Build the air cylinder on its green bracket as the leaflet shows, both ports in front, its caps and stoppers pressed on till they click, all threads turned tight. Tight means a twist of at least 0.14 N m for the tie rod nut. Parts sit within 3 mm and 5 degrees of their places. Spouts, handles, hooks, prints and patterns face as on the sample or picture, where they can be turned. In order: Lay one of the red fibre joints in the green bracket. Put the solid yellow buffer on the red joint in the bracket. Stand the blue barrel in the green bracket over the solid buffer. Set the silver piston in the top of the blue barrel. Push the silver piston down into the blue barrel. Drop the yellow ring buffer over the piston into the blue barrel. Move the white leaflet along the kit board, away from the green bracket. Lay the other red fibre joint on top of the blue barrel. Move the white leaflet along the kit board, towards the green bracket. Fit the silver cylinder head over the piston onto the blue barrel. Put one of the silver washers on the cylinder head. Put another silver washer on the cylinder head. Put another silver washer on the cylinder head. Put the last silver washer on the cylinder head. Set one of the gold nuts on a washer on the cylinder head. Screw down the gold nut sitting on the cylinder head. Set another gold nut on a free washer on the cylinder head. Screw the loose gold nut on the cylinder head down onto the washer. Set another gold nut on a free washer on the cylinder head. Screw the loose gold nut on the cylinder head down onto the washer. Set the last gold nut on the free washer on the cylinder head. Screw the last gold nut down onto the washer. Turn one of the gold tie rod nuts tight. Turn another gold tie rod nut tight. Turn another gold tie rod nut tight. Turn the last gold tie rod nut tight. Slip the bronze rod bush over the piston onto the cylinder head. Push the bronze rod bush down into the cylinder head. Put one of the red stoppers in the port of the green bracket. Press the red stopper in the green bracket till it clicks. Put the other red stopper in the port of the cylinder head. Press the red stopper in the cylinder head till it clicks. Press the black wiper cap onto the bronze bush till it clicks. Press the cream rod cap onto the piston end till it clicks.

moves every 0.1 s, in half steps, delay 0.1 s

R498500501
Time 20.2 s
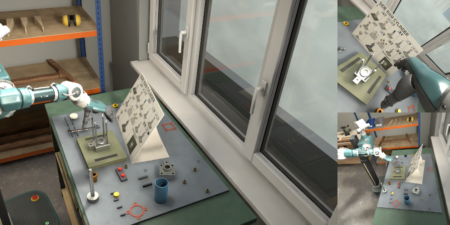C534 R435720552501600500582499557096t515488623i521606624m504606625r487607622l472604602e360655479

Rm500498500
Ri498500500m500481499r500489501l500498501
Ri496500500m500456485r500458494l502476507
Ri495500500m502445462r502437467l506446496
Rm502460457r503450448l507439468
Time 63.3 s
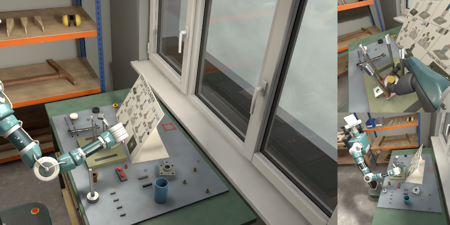C534 R434761572436574518535508594063t518532625i522566627m504653602r490540566l478539559e393739495

Rt499488499i498505500
Rt500489498i497505499
Rt500493499i499504499
Ri501505499
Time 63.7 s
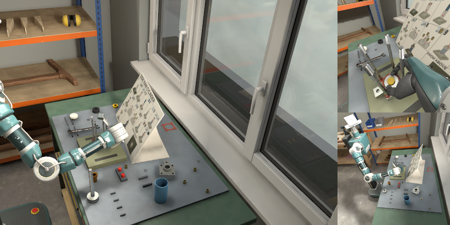C534 R435761572436574518535508593073t517524623i519570626m504653602r490540566l478539559e393739495

Ri504503499
Ri504499499
Rt500495501i503496499
Ri502493499
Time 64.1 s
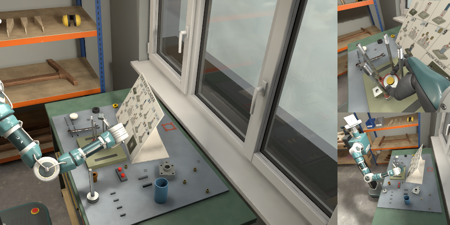C534 R435761572436574518535508593073t517523624i522568625m504653602r490540566l478539559e393739495

Ri500494500
R494498500500498500500i497501501
R496500499i497504501
Ri499503501
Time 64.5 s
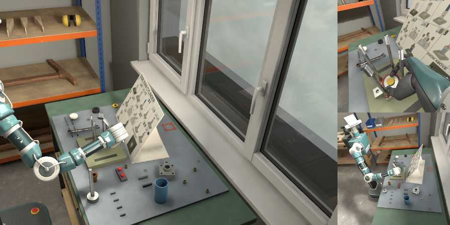C534 R434761572435574518534508594072t517523624i521566625m504653602r490540566l478539559e393739495

R496498499
R498482501
R498462501
R498436501i501501499
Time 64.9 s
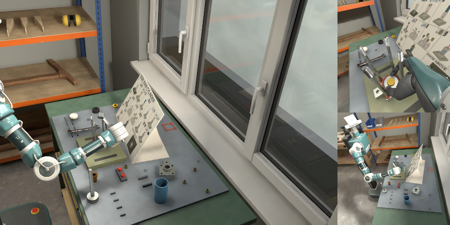C534 R435758572435574518534508594073t517522624i521567626m504653602r490540566l478539559e394738495

R498416501t501496500
R498400501i500502499
R496394499i500503500
R496398499i499503501
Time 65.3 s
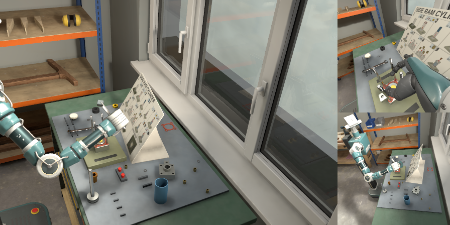C534 R435739572436574518534508594074t518522624i521568624m504653602r490540566l478539559e399732494

R496408501500500500500i499500501
R498428501i499497501
R498450501i500498500
R498474501
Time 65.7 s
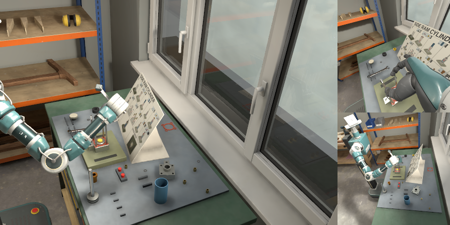C534 R435723572436574518534508594077t518518624i520567626m504653602r490540566l478539559e404727496

hold
hold
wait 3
R497500503
hold
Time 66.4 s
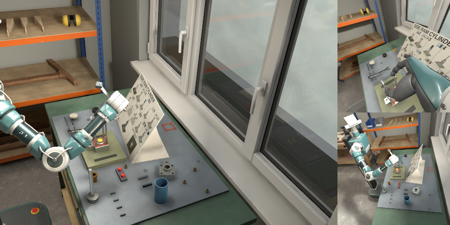C534 R435722572435574518534508594077t518518624i520567625m504653602r490540566l478539559e404726496

R496500501
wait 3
Rt500497501i501505501m500498502
Rt499489502i501517503m500488511r500498511l500500502
Rt498479501i500526502m500476518r498509537l501499522
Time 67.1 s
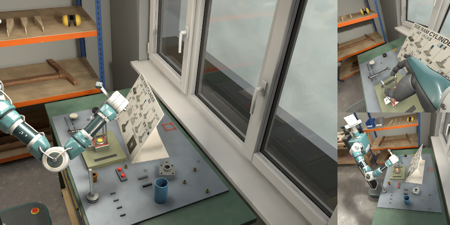C534 R435722572435574518534508594083t517514625i521574627m504650606r490539568l478539560e404726496

Rt498475498i500531497m500463519r497542553l498519545
Rt498481497i500521496m500466512r496560542l492554543
Ri500511497m500478505r498554517l492560521
Rr501526501l495544497
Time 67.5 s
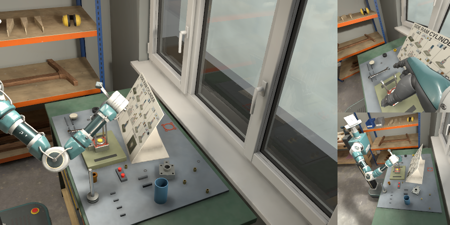C534 R435722572435574518534508594096t515489623i521604625m504609625r486594624l472585610e404726496

Rr501513498l500517494
R498500501t500502501i500498501m500497500r501501499l501500500
R509502490499504496500t500505501i500495501m500495500r500497499
R523506475495508493500m500495500r500496500l500497501
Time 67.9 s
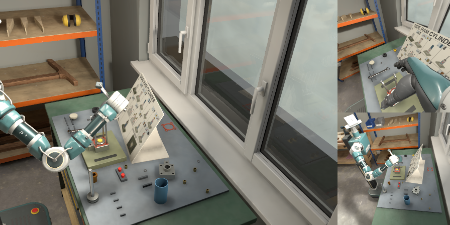C534 R435723572436575518535508593096t515489623i521602625m504604625r487602622l472598606e404726496

R540512456492512490500t500507501i500494500m500495500r500495500
R552518444489516487500m500495500
R564520435488518483500m500496500l500502499
R569520431487520481500
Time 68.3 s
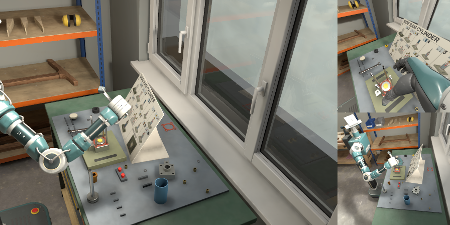C534 R447726560445581519546510588086t515496625i521596625m505598625r487597622l473594607e404723489

R570522429487520481500
R570522427487520481500t500498499
R570522427487520481500t500506501i500495501m500497500
R570522429487520481500t500501500i500500501m499499500
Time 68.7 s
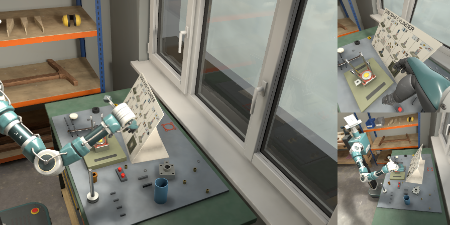C534 R462731545459589518559511580084t515497625i521595626m505596625r487597622l473595607e403719482

R570522429487520481500i500501500
R572522428487520481500m500501500
R570522429487520481500
R571522431487520481500
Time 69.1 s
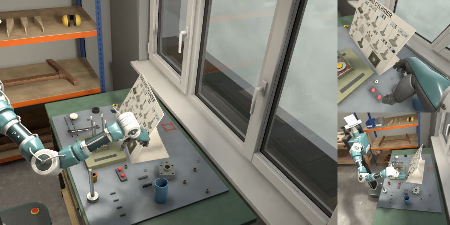C534 R478737529473595515572510569084t515498625i521596626m504596625r487597622l473595607e403716479

R571522431487520481500
R571522431487520481500
R569522429487520481500
R569522431486520479500
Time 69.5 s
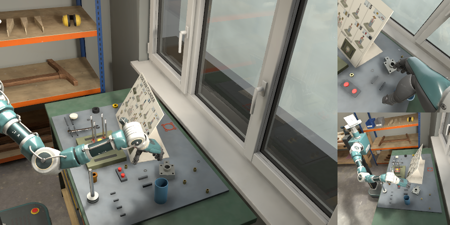C534 R494742513486599509582506557084t515498625i521596626m504596625r487597622l473595607e404713479

R565522437487520481500
R556524447488518483500
R538524463491514486500
R522524479494508489500
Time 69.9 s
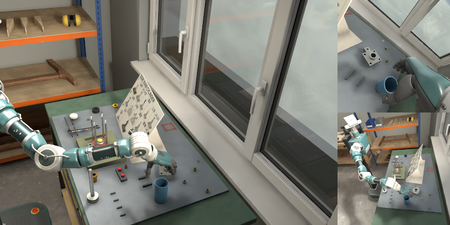C534 R506747501498600501589501546084t515498625i521596626m504596625r487597622l473595607e406712481

R508516493496504495500
R500506500
hold
hold
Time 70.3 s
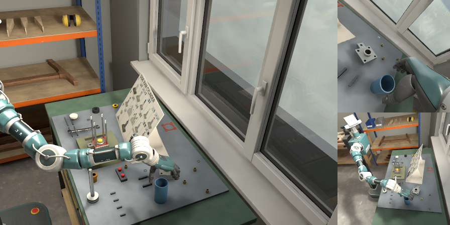C534 R508750500500600500590500544084t515498625i521596626m504596625r487597622l473595607e406712482

hold
hold
hold
R494496502
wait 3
R496512499
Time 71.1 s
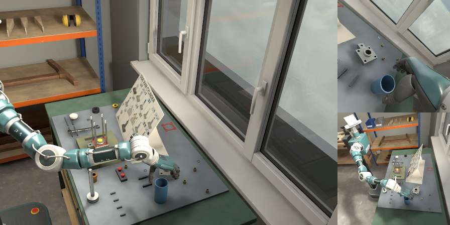C534 R508749500500600500590500544084t515498625i521596626m504596625r487597622l473595607e406712482

R495526498
R495532498
R496530499
R496526501
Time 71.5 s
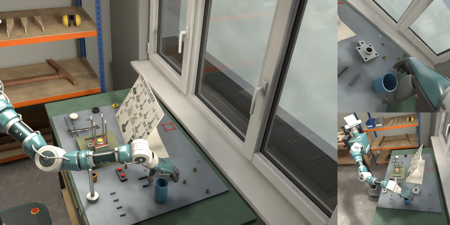C534 R508755499500600500590500544084t515498625i521596626m504596625r487597622l473595607e405714482

R496522501
hold
R496502501
hold
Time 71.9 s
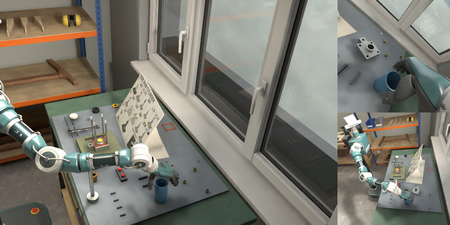C534 R508759499500600500590500544084t515498625i521596626m504596625r487597622l473595607e405715483

hold
Rt500514500i500489501m500486500
Rt500529500i501483501m499488501
Rt500528499i501483500m499489501
Rt500518499i500485499m500489501
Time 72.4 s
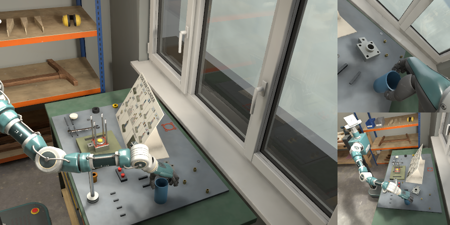C534 R508759499500600500590500544051t514518625i522583626m504584626r487597622l473595607e405715483

Rt501522497i499485499m500489500
Rt502527496i499485499m500488500
Rt501528495i499484498m500487499
Rt500527495m501486498
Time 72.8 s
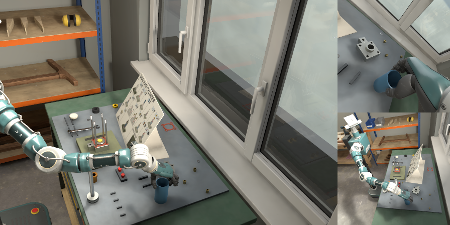C534 R507759499500600500590500544048t514518626i522581627m503581628r487597622l473595607e405715483

Rt499527494
hold
hold
R496484499
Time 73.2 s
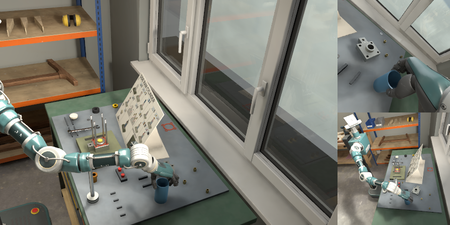C534 R508759499500600500590500544048t512518626i522581626m503581628r487597622l473596607e405715483

R496468499
R498448501
R496436501
R496424501
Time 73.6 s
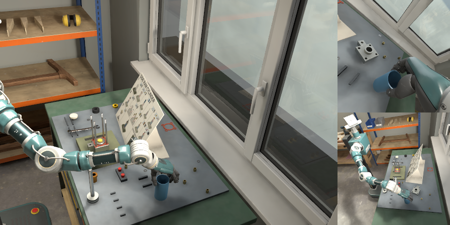C534 R508750499500600500590500544048t511518626i522581626m503581628r487597622l473596607e406713482

R496422501
R498434501
R496454501
R496476501
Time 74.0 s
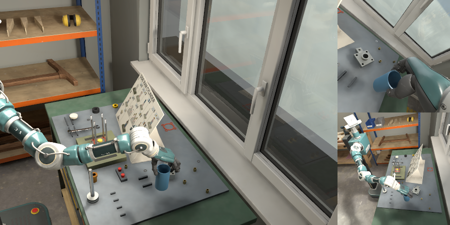C534 R508737499500600500590500544048t511518626i522581626m503581628r487597622l473596607e407708481

hold
hold
hold
hold
B498506500
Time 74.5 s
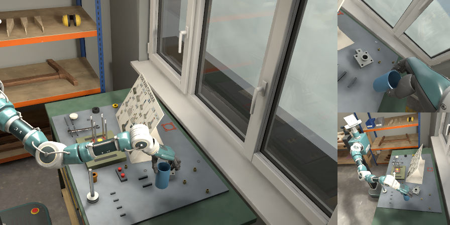C534 R508736499500600500590500544048t511518626i522581626m503581628r487597622l473596607e408708481

B495517500
B492530500
B489541501
B486551502
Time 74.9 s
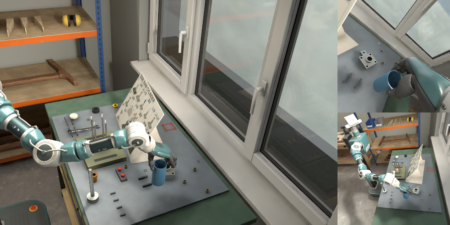C534 R501736507500600500590500544048t511518626i522581626m503581628r487597622l473596607e400708489

B484558502
B483562501
B483564501
R497498499 B483565501
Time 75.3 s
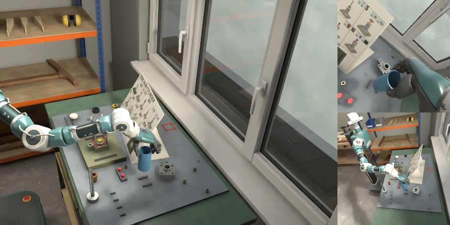C534 R483736528500600500589500545048t511518626i522581626m503581628r487597622l473596607e383708509

B483562501
B484557501
B486550501
B489542501
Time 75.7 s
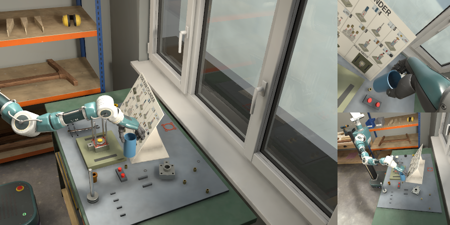C534 R466736548500600500589500545048t511518626i522581626m503581628r487597622l473596607e367708529

B492531500
B495519500
hold
hold
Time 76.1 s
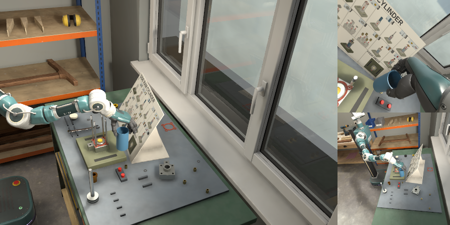C534 R460736556500600500589500545048t511518626i522581626m503581628r487597622l473596607e361708537

hold
hold
hold
hold
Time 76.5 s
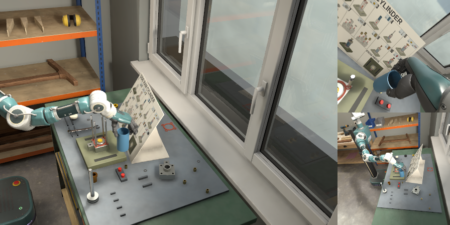C534 R461736555500600500589500545048t511518626i522581626m503581628r487597622l473596607e361708536

hold
hold
hold
hold
R491478503
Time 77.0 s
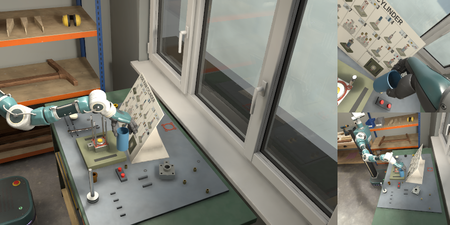C534 R461736555500600500589500545048t511518626i522581626m503581628r487597622l473596607e361708536

R487454507
R482426508
R479408512500498500500
R475394513
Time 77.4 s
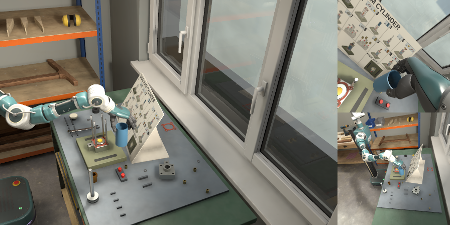C534 R459726556500600500589500545048t511518626i522581626m503581628r487597622l473596607e361704535

R473388514500498500500
R468388518
R459396523500498500500
R436432535
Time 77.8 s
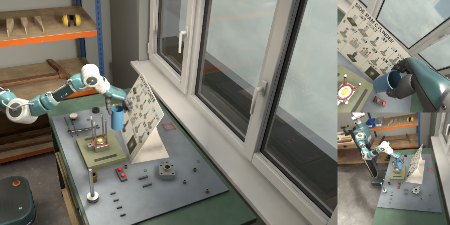C534 R453704560500600500588500547048t511518626i522581626m503581628r487597622l473596607e364696535

R417470546500498500500
R412506550
R420522545500498500500
R442532535
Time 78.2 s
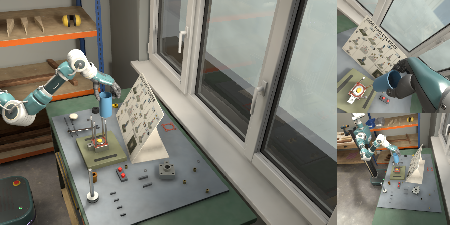C534 R438699569501600499588500548048t511518626i522581626m503581628r487597622l473596607e358702528

R465530521501498502500
R482520510
hold
hold
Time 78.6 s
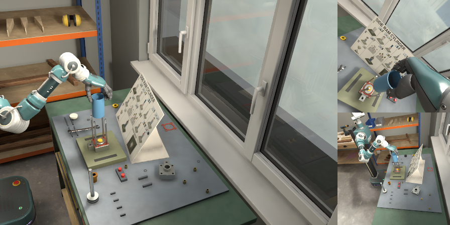C534 R431704573500600499587500549048t511518626i522581626m503581628r487597622l473596607e355704526

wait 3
R498498501
hold
R498498501
hold
hold
R492506503498500494500
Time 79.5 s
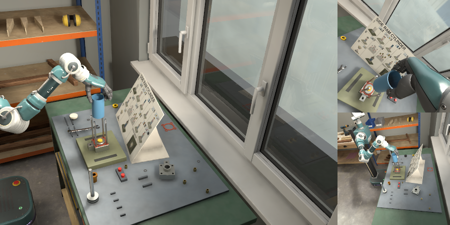C534 R432704573500600500587500549048t511518626i522581626m503581628r487597622l473596607e356704526

R487518505496500489500e479506476
R487540505497500491500
R492558501
R496568501
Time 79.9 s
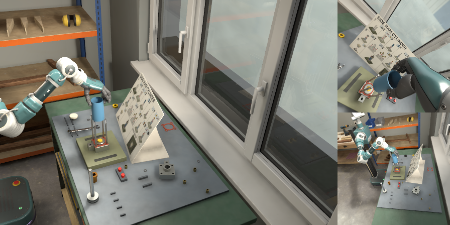C534 R430712573505600497587497549048t511518626i522581626m503581628r487597622l473596607e350707522

R498570501
R496570501
R496570501
R496568501
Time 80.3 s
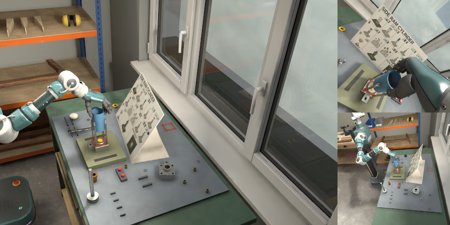C534 R430727573505600497587497549048t511518626i522581626m503581628r487597622l473596607e345712519

R496564501
R496554501
R496540501
R496520501
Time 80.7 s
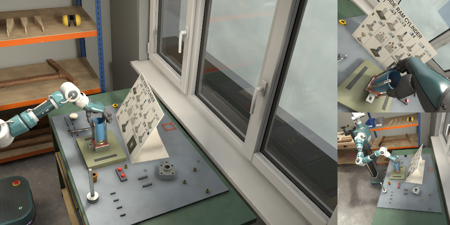C534 R430739573505600497587497549048t511518626i522581626m503581628r487597622l473596607e342716518

hold
R496498501
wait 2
R498502501
R497506499
R497510499
